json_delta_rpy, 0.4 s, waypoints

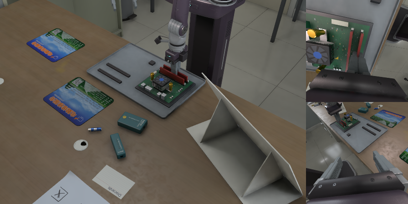R 275 -221 157, 40 70 -59, 88 -48 2, 94. L 368 208 49, 0 0 -100, -100 -8 0, 5. Base. Camera 1269 980 1002, -51 -51 -69, -71 70 0

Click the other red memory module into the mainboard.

{"right": {"position": {"x": 0.0, "y": -0.5, "z": -0.3}, "rotation": {"roll": 0.0, "pitch": -0.1, "yaw": 0.0}}, "left": {"position": {"x": 0.0, "y": 0.3, "z": 0.3}, "grip": 0.22}}
